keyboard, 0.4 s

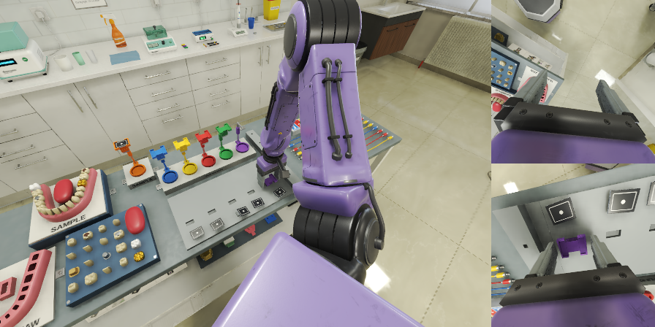R 89 623 472, 0 100 0, -86 0 -51, 65. L -533 307 -235, 0 100 0, -61 0 -80, 94. Base. Head -53 48. Camera 650, 0 75 66, 100 0 0

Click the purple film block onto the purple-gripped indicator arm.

R> x30
